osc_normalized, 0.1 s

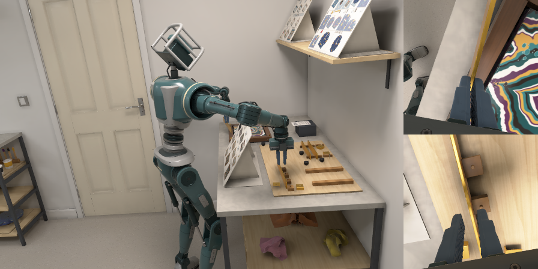R 345 -435 88, -1 0 -100, 84 -54 0, 18. L 495 272 112, 0 0 -100, 92 -38 0, 4. Base. Camera -641 -1524 770, 43 84 -33, 87 -49 -11

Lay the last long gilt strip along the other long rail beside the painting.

[0.000, 0.000, 0.000, 0.000, 0.000, 0.000, 0.67, 0.000, 0.000, 0.000, 0.000, 0.000, 0.000, 1.00, 0.001, 0.002, 0.001]
